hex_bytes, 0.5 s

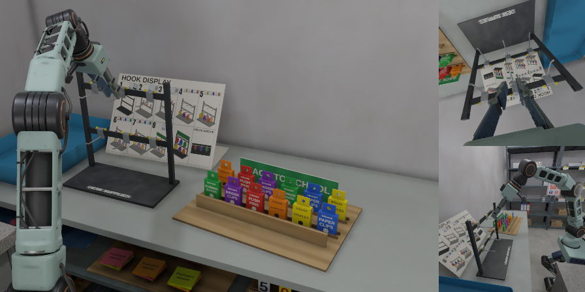R -322 455 1343, 22 80 56, -92 -3 40, 24. Base. Camera 780, 0 43 90, 100 1 0

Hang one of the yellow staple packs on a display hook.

8B434964D81791D8159F8800800800
